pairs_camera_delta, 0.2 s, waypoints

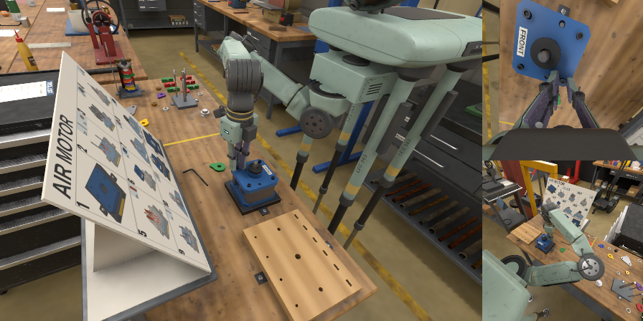R -14 7 686, -7 77 64, -70 42 -58, 14. Base. Camera 524, 7 -77 -64

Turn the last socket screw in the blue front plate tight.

position x=+2 y=+2 z=-2 rotation rx=+2.2 ry=-21.8 rz=-18.1 | base forward=+0 left=+0 turn_left=+0.0
